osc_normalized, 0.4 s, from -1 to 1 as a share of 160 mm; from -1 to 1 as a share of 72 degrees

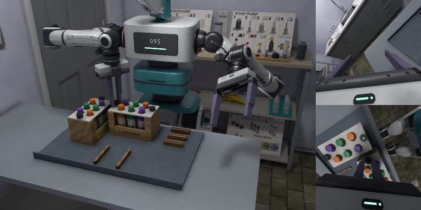R 372 -103 984, 0 0 -100, -79 61 0, 23. L 526 374 1054, 82 0 -57, -37 -76 -53, 128. Base. Camera 1412 439 1541, -85 -29 -45, -31 95 -2

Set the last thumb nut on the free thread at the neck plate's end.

[0.000, -0.002, -0.003, 0.000, 0.001, -0.233, 1.00, 0.000, 0.000, 0.000, 0.000, 0.000, 0.000, -1.00, 0.000, 0.000, 0.000]
